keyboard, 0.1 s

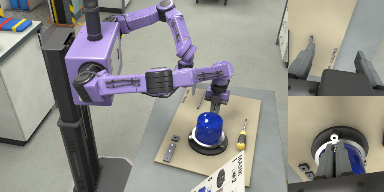R 279 913 1034, -7 98 -16, 92 0 -40, 8. L 162 885 1178, 0 100 0, -96 0 26, 78. Base. Camera 1864, -2 61 79, 100 3 0

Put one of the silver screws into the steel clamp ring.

R> f1 s1 x8
